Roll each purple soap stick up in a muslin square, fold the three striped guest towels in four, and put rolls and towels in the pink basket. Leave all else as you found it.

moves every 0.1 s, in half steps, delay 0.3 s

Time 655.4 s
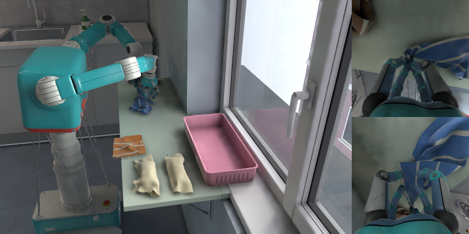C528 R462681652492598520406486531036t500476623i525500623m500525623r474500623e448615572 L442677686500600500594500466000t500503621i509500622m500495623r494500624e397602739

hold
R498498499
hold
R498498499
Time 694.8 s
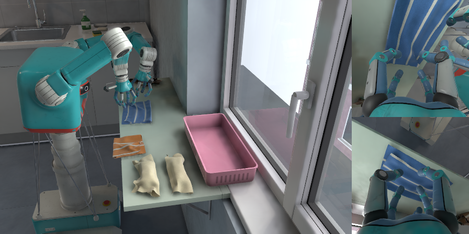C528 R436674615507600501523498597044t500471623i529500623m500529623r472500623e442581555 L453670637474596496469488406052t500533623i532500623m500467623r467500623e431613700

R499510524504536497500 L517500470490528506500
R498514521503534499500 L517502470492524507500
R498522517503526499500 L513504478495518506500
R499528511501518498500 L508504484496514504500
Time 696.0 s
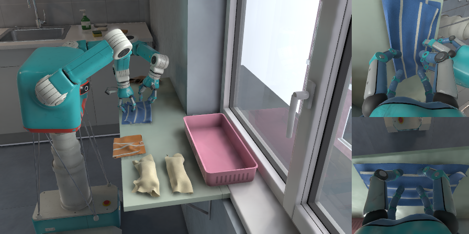C528 R436686624509600500564494577044t500471623i529500623m500529623r472500623e440586568 L460672626463593496441473424052t500533623i532500623m500467623r467500623e436619685

R497510501
R497512501
R497510501e497504510
R498506499
hold
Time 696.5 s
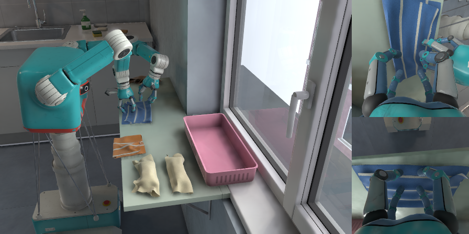C528 R436688624509600500564494577044t500471623i529500623m500529623r472500623e440587569 L460672626463593496441473424052t500533623i532500623m500467623r467500623e436619685

R498502499 L500498500
Ri501500501
hold
Rt500503501i498500501m500495500r503500500
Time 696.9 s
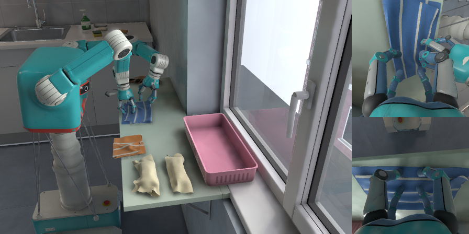C528 R436689624509600501564494577043t500472623i528500622m500529623r472500623e440587570 L460672626463593496441473424052t500533623i532500623m500467623r467500623e436619685

Rt500504501i497500501r504500501
R496502498i496500501m500495500
Rt500505500i496500500m500494500r505500500
R498504499t500505500i496500501m500495500r506500500
Rt500505500i496500501m500494500r506500500
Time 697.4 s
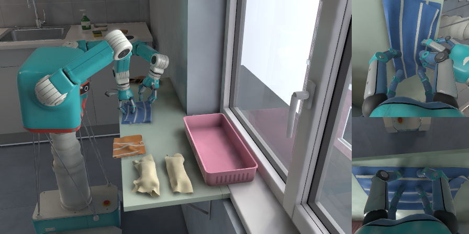C528 R436689624508600501564494577036t500475623i526500623m500525623r474500624e440587570 L460672626463593496441473424052t500533623i532500623m500467623r467500623e436619685

Rt500504501i496500501m500494500r506500500
Rt500504500i496500500m500494499r506500499
Rt500505500i496500500m500494499r506500499
Rt500505500i496500500m500494500r506500500
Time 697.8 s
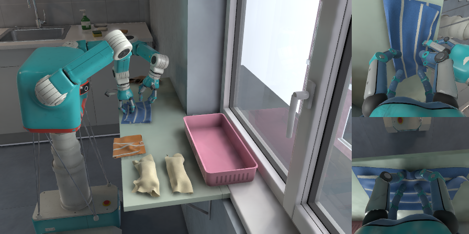C528 R436689624508600501564494577025t500481623i521500623m500520623r480500624e440587570 L460672626463593496441473424052t500533623i532500623m500467623r467500623e436619685

Rt500504500i496500500r505500500
Rt500504501i497500501m500495500r505500500
Rt500504501i496500501m500494500r506500500
Rt500504500i496500500m500494499r506500499
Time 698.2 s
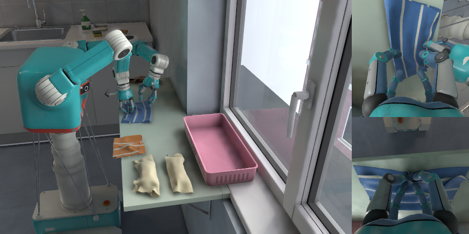C528 R436689624509600501564494577012t500487623i515500623m500513624r486500624e440587570 L460672626463593496441473424052t500533623i532500623m500467623r467500623e436619685

Rt500505500i495500500m500494499r506500499
Rt500506500i495500500m500493499r508500499
Ri494500500m500493499r506500499
Rt500501499i493500499m500492501r502500498
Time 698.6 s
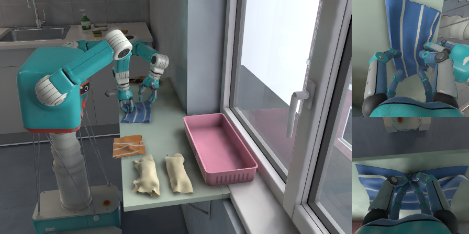C528 R436689624509600501564494577005t500491624i512500623m500510624r489500624e440587570 L460672626463593496441473424052t500533623i532500623m500467623r467500623e436619685

Rt500508496i491500496m500488497r511500495
Rt500517490i479500487m500478485r523500486
Rt500525484i469500476m500469473r532500477
Rt500526482i466500473m500467469r533500474
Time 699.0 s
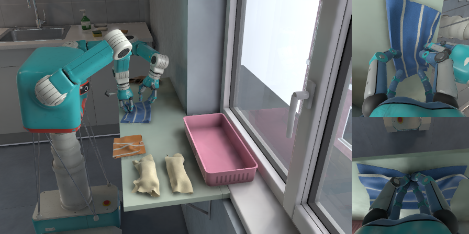C528 R436688624509600501564494577002t500491625i512500625m500507627r491500624e440587570 L460672626463593496441473424052t500533623i532500623m500467623r467500623e436619685

Rt500525482r531500475
hold
Rm500467471
hold
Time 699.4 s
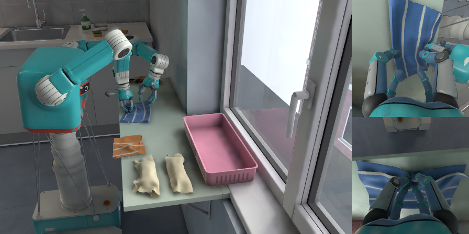C528 R436689624509600501564494577000t500494624i510500624m500506625r495500623e440587570 L460672626463593496441473424052t500533623i532500623m500467623r467500623e436619685

R495506497
hold
hold
hold
R494506499
hold
hold
R495506497
hold
R495506497
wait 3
R495500497
R495494497
R496484498
R497476501
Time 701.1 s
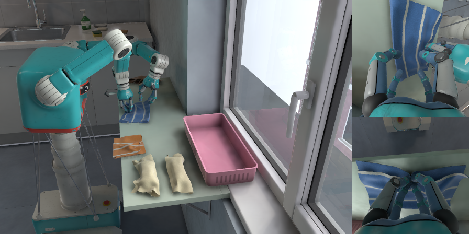C528 R435688624509600501564494577000t500494624i510500624m500506625r495500623e440587570 L460672626463593496441473424052t500533623i532500623m500467623r467500623e436619685

R497472501
R498474499
R498480499
R498486499
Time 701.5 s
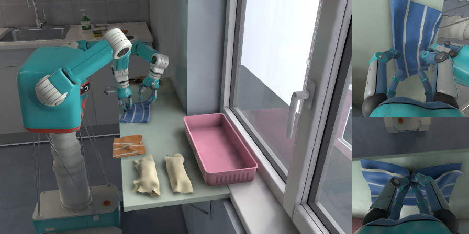C528 R435684624509600500564494577000t500494624i510500624m500506625r494500623e439585568 L460672626463593496441473424052t500533623i532500623m500467623r467500623e436619685

R498490499
hold
hold
hold
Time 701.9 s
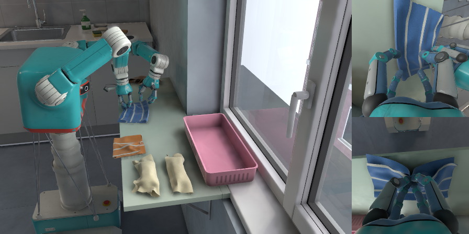C528 R435681624509600500564494577000t500494624i510500624m500506625r494500623e439583567 L460672626463593496441473424052t500533623i532500623m500467623r467500623e436619685

L493504501t500506500i506500500m500494500r494500500
L488510501
L485514504
L482518504
L480522504
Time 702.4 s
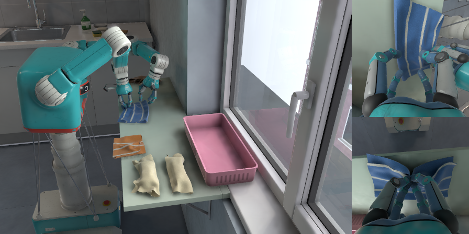C528 R435681624509600500564494577000t500494624i510500624m500506625r494500623e439583567 L459673626463593496441473424057t500535623i535500623m500465623r465500623e436620686

L481522502
L486524502
L493526501
L496526500
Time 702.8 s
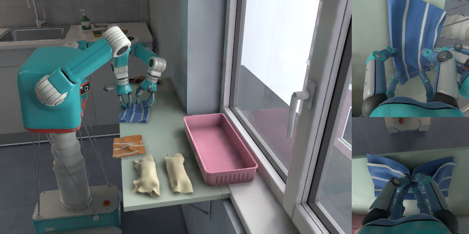C528 R435681624509600500564494577000t500494624i510500624m500506625r494500623e439583567 L456678627463593496441474424064t500539623i538500623m500462623r462500623e435622689

L496524500e501508498
L497520501
L498512499
L498508499
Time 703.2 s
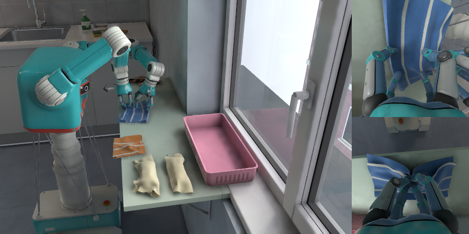C528 R435681624509600500564494577000t500494624i510500624m500506625r495500623e439583567 L455683627463593496441474424064t500539623i538500623m500462623r462500623e435625689

Li501500500m500497501
Li502500501m500496501
hold
Lt500496500i497500501m500502501r504500500
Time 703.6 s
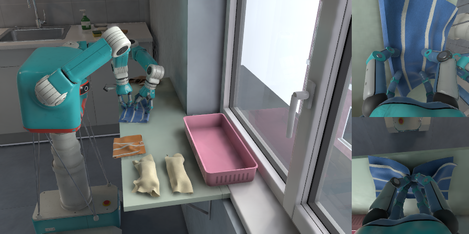C528 R435681624509600500564494577000t500494624i510500624m500506625r495500623e439583567 L454686627463593496441474424061t500539623i537500622m500464622r462500623e435626689

L499504502t500495500i496500500m500504500r505500500
L501504503i496500500
L500504500t500495500i496500500m500504500r505500500
L500504500t500495500i496500501m500504501r505500500
Lt500495500
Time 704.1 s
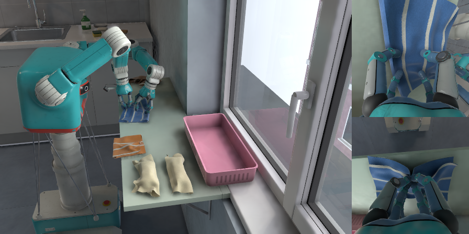C528 R435681624509600500564494577000t500494624i510500624m500506625r495500623e439583567 L455687627463593496441474424054t500535623i533500623m500467622r465500623e435626689

L500502500500500500500t500495500i497500501m500503501r505500500
L500504500t500495500i496500500m500504500r504500500
L500504500t500495500i496500500m500504500r504500500
Lt500495500i496500500m500504500r504500500
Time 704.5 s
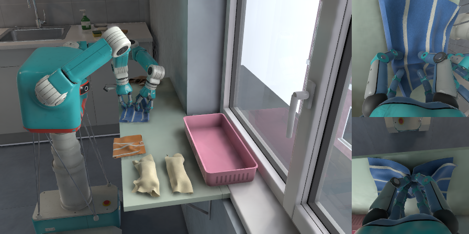C528 R435681624509600500564494577000t500494624i510500624m500506625r495500623e439583567 L455687627464593496441474424044t500529623i528500623m500472623r470500623e435626689

L500502500501500498500t500495500i496500500m500503500r504500500
L500502500t500495500i497500501m500503501r504500500
L500502500t500495500i497500501m500503501r504500500
L502502501t500495500i497500501m500503501r504500500
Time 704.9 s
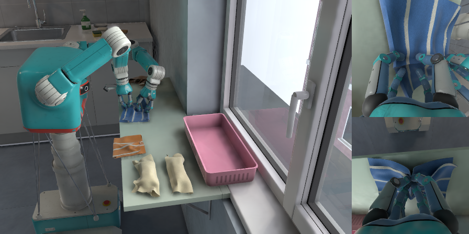C528 R435681624509600500564494577000t500494624i510500624m500506625r495500623e439583567 L456687627464593496441474424033t500524623i524500622m500477622r474500623e435626688

Lt500495500i496500500m500503500r504500500
L500502500t500495500i496500500m500504500r505500500
L500504500t500495500i496500500
L500502500501500498500t500495500i496500500m500503501r505500500
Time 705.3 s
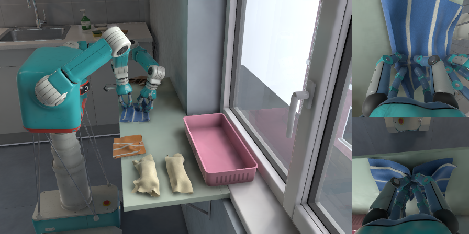C528 R435681624509600500564494577000t500494624i510500624m500506625r495500623e439583567 L456688627465593496441475424022t500517623i519500623m500482622r479500623e435626688

L500502500t500495500i496500501m500503501r505500500
Lt500495500i496500500m500503501r505500500
L500504500t500495500i495500500m500504501r505500500
Lt500495500i495500500m500505500r505500500
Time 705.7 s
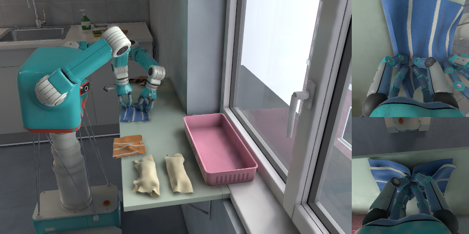C528 R435681624509600500564494577000t500494624i510500624m500506625r495500623e439583567 L457688627466594497440475424012t500511623i515500623m500486623r484500623e435626688

L500504500t500494500i495500500m500505500r506500500
L502506501500500500500t500493499i494500500m500502500r506500500
Lt500497498i498500499m500501499r508500499
Lr509500498
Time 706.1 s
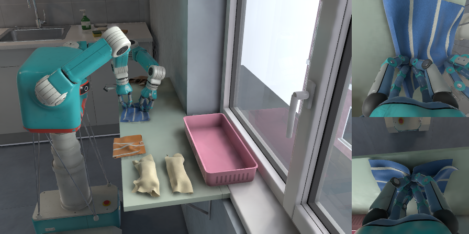C528 R435681624509600500564494577000t500494624i510500624m500506625r495500623e439583567 L457688627466594497440475423007t500508625i513500624m500488624r487500624e436626688

Lt500496497i497500498m500503499
Lt500486493i484500492m500514493r517500490
Lt500478487i474500483m500525484r527500480
Lt500472481i467500475m500531476r534500471
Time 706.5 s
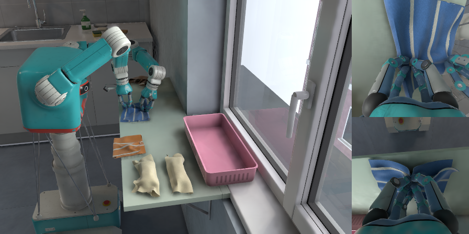C528 R435681624509600500564494577000t500494624i510500624m500506625r495500623e439583567 L457688627466594497440475424007t500509625i512500624m500489623r489500626e436626688

Li469500476r533500472
hold
Lr532500473
hold
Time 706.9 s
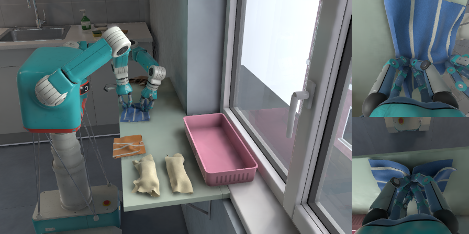C528 R435681624509600500564494577000t500494624i510500624m500506625r495500623e439583567 L457688627466594497440475424003t500507624i508500622m500491623r491500624e436626688

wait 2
R497494501 L500496500501500498500
R497492501 L500486500500498496500
R498488499501498498500 L500476500501498494500
R497484501501496498500 L500468500501498494500
R496484500 L501464498502496492500
R496484500500498500500 L501464498502496492500
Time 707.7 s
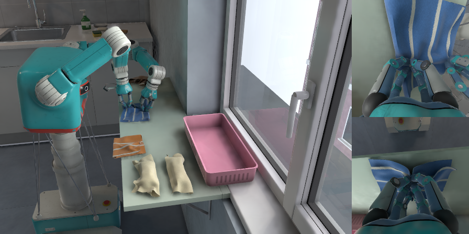C528 R435681624509600501564494577000t500494624i510500624m500506625r495500623e439582566 L458687627467594497441477423003t500507624i508500622m500491622r491500624e435624688

R496484498501496498500e494490499 L501466498499498493500
R498486499e492488498 L501466498499498493500
R496488500498498499500 L500472500
R496490500 L500480500502498496500
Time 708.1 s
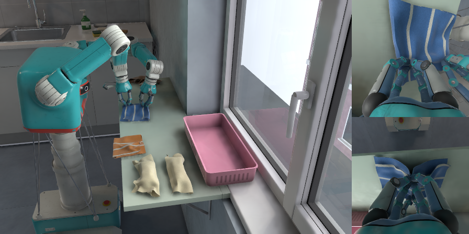C528 R435678624510600501562493578000t500494624i510500624m500506625r495500623e438580565 L458680627473596497441481421003t500507624i508500622m500491622r491500624e435619690

hold
hold
L502496501
hold
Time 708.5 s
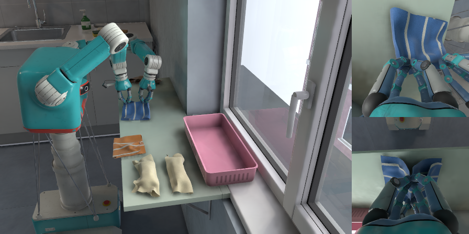C528 R435676624511599501560493579000t500494624i510500624m500506625r495500623e437579565 L458675627476597497441483421003t500507624i508500622m500491622r491500624e435617690

R496498498
R496490498e522514487 L501486498e498496499
R496474500e538524474 L501468498e498488499
R497458501e537522471 L501454498e496480500
R496454500500498500500e530514475 L500452500e496476500
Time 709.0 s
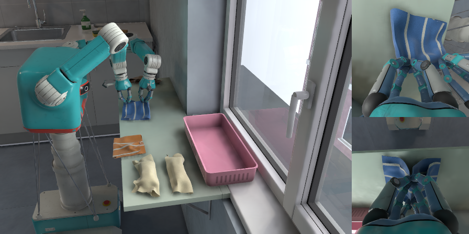C528 R435675624511599501560493579000t500494624i510500624m500506625r495500623e439580564 L458674627476597497442483421003t500507624i508500622m500491622r491500624e434616690

R496454500e523506480 L502452501e495470497
R496460500500500500500e518502487 L500458500e495470497
R496462500e514500489 L500460500e495470497
R496464500e513504491 L502460501e496470498
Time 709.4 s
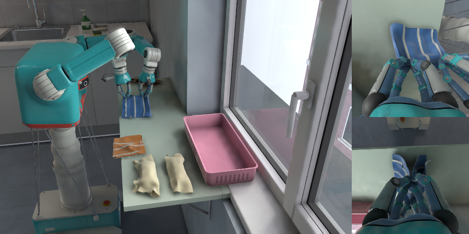C528 R435665624511599501560492580000t500494624i510500624m500506625r495500623e445583558 L458664627476597497442483421003t500507624i508500622m500491622r491500624e433611690

R496468500e513510491 L501464498e497476496
R496476500e515518492 L501474498e497482496
Re514528494
R496498500
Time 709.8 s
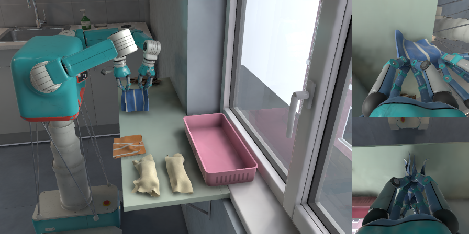C528 R435657624511599501560492579000t500494624i510500624m500506625r495500623e448583556 L458656626476597497442483421003t500507624i508500622m500491622r491500624e433604689

hold
hold
hold
hold
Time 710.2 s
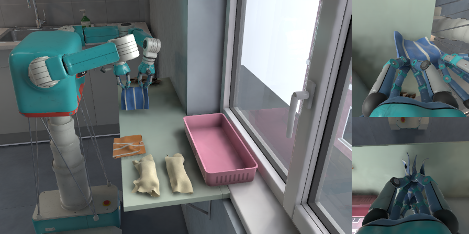C528 R435656624511599501560492579000t500494624i510500624m500506625r495500623e449586556 L458655626476597497442483421003t500507624i508500622m500491622r491500624e432603689

hold
hold
hold
R499498493499494502500 L504496497501494498500
